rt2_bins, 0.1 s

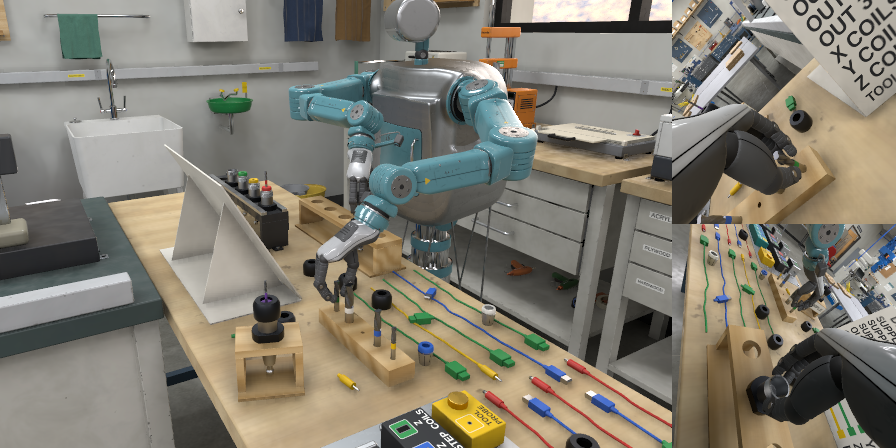R 396 211 123, 0 0 -100, 71 71 0, 28, tips 15 24 124, 24 66 126, 7 67 125. L 607 469 67, 0 0 -100, -100 0 0, 12, tips 15 -34 124, 24 -61 125, 6 -61 125. Base. Camera 1049 1247 521, -46 -82 -34, -87 49 0

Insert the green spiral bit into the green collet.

0 128 128 128 128 128 128 229 129 132 127 128 126 128 128 126 128 128 128 128 128 128 128 236 128 128 128 128 129 128 128 129 128 128 128 128
